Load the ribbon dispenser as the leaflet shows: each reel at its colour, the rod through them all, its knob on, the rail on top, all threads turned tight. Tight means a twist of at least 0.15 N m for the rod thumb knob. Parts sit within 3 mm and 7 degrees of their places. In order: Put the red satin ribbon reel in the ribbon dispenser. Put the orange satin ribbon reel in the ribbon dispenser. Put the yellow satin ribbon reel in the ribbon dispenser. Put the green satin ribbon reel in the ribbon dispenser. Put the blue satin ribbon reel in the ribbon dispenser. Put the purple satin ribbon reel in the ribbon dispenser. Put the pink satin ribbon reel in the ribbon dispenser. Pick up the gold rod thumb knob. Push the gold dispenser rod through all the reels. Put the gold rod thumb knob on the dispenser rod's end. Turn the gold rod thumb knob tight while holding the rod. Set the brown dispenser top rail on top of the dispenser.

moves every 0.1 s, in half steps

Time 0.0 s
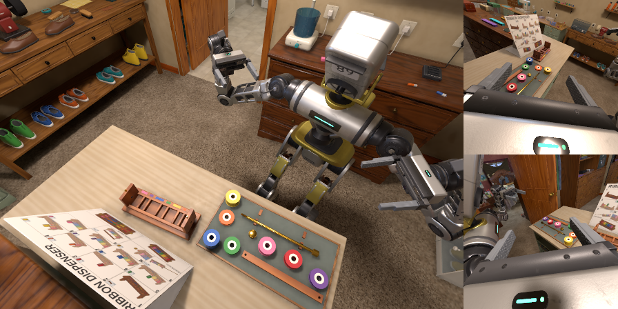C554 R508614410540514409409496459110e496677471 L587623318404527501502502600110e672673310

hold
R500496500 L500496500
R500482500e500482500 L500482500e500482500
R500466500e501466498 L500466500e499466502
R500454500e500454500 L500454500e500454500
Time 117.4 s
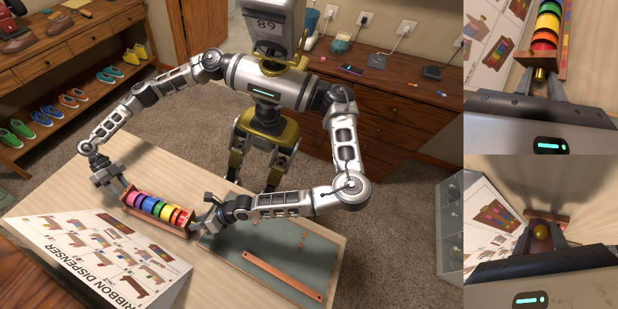C554 R402692343553564445535543583038e415642429 L467691316424565501536541584032e575626315

R498498499484500507500 L500500496522500490500
R498500499484502507500 L498498499522498490500
R499498497484502507500 L498500503522500490500
R500500500485500505500 L501502503522500490500
R500500500485498505500 L502500501523500493500
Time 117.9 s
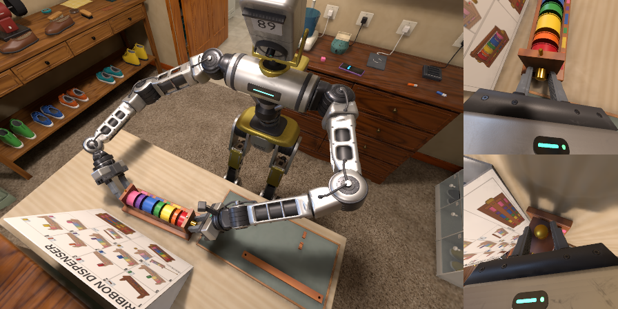C554 R401692343549558436532557576038e415644435 L467691315430570514538520590032e572626315

R500500500484500507500 L500498500523500493500
R500500500484500507500 L500500500522500490500
R498498499475500511500 L499502502535500484500
R499498497463500515500 L500502500554500477500
R498498499456500518500 L501500503563500473500
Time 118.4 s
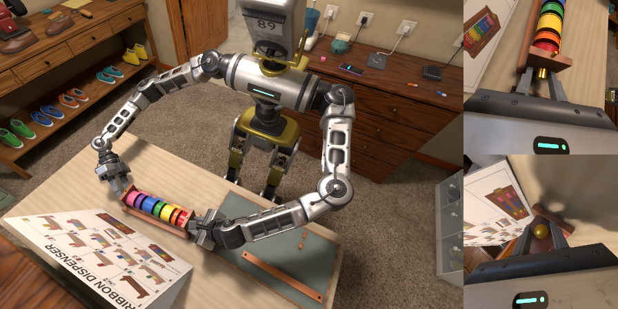C554 R401691342544546423525577559038e416647441 L467691315440570540538481591032e567633317

R498498499457500516500 L501498503559500475500
R501498498463500515500 L499500502550500479500
R501500498478500510500 L500500500532500486500
R501502498491500504500 L500500500513500494500
hold
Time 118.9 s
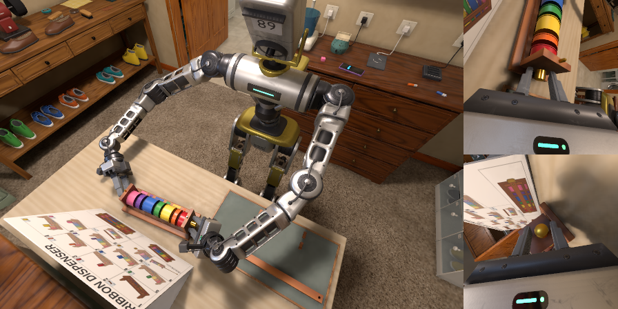C554 R401691342540531414517590540037e419653446 L467690316449561561534449579032e550638324

L501502498
R502504497500500500480 L501502498500500500480
R502504497509500496500 L499502497488500504500
R502504497520500491500 L499502497472500511500
R504504498529500487500 L499502497460500516500
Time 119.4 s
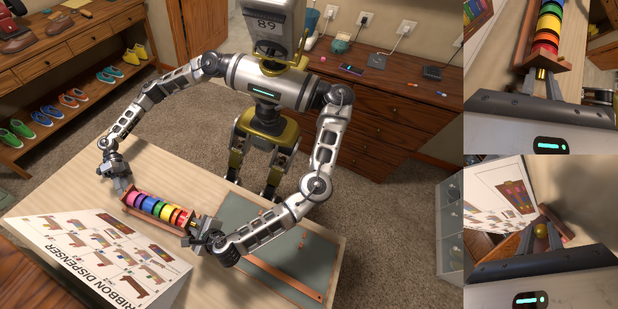C554 R401691342541535416519587546026e418651445 L467690316446564555535458584021e556637321

R503504499534500486500 L498504499453500520500
R503506499544500482500 L499504497438500525500
R504506500551500477500 L499504497429500529500
R504506500547500480500 L501502498438502525500
R504504500532500486500 L500502500459502517500
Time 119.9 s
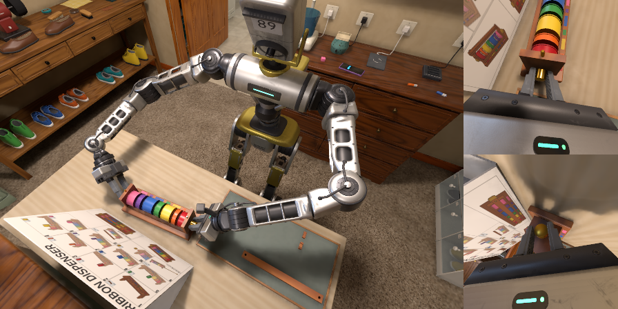C554 R401691343549558435532557575026e415644436 L466690316429569513537521590021e572628315

R503504499521500492500 L500502500475502511500
R503504499519500493500 L501502498479502508500
R503504499516500493500 L501504498479502508500
R503504499516500493500 L500504500480502506500e503490499
R503504499516500493500 L501504503481502507500
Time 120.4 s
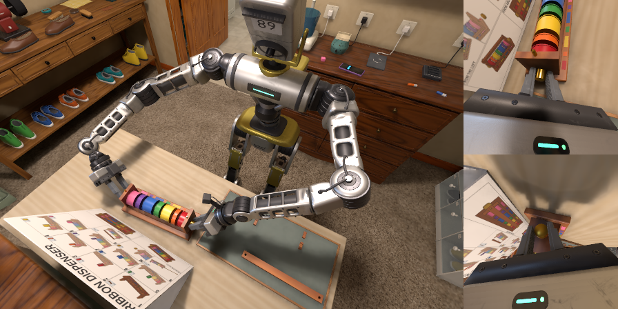C554 R401691343553564444535544583026e415642430 L466690315423564500535542584021e572622314

R503504499516500493500 L501504503481502507500
R503504499516500493500 L501502503479500508500
R503504499516500493500 L499502502479500508500
R503504499521500492500 L500502500475502511500
R503506499525500489500 L500502500467502515500e529582525
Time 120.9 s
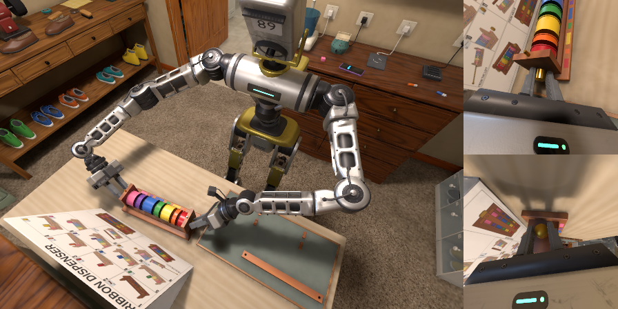C554 R401691343558568454537528588026e416640423 L466690316418555487530562572021e580637316

R503504499522500490500 L499500497471500513500
L499500497485500505500
R503504499505500499500
hold
hold
R503504499490500505511 L500502500516500493511
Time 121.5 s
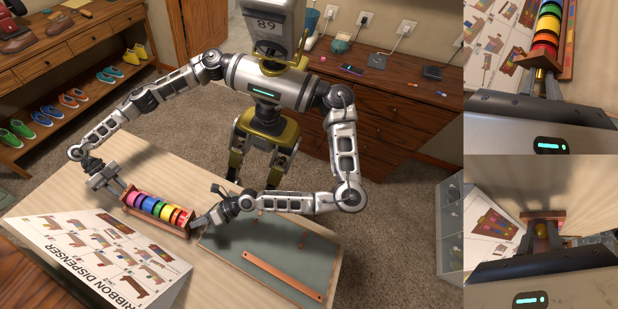C554 R401691343560569459538520590026e418639416 L466690316415550482528570566021e583646320

R502504497479500511500 L500502500532500486500
R499502497474500512500 L499502502539502482500
R498498499475500511500 L501500503536502482500e454400479
R499500502479500508500 L503500499530500485500
R497500501481500507500 L501500498525498489500e467442496
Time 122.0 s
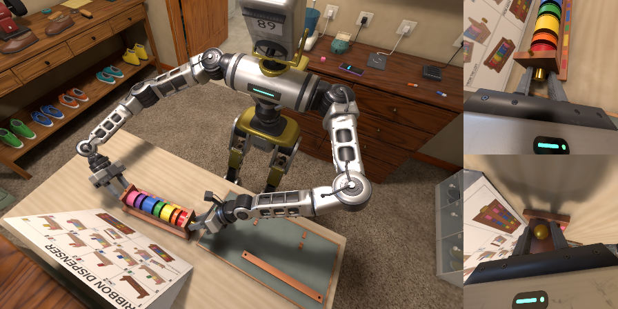C554 R402692343554564446535542584037e415642429 L467691316423564500536543583032e574625315

R498498499484502507500 L500500496522498490500
R500498500484502507500 L501502498522498490500
R500500500484500507500 L501500503524500491500
R500500500484500507500 L501500503524500491500
R501500498484500507500 L499500502522502490500
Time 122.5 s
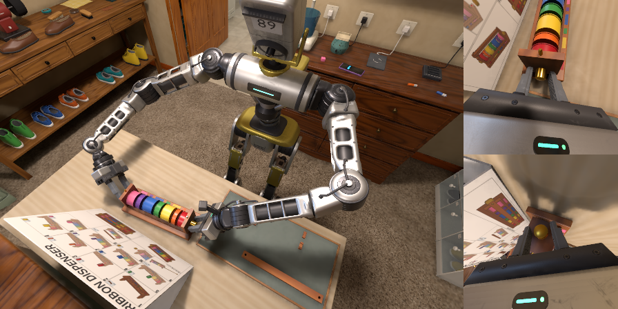C554 R402692343549559436532556576037e415643435 L467691315429569513538521590032e573626315

R498498499484500507500 L499500502522502490500
R498500499482500506500 L501500503525500489500
R501500498472500511500 L502502501541498483500
R500500500462500517500 L500502500557500476500
R498498499456500518500 L499500502563500473500
